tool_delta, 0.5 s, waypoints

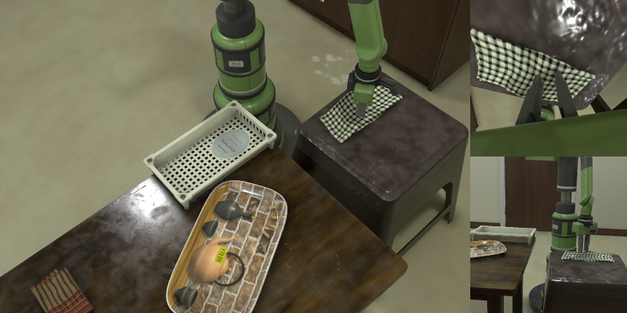R 245 1140 936, 1 100 0, -28 0 -96, 23. Camera 1648, -7 81 58, 100 9 0

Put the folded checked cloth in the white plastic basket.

R460526484500499545512
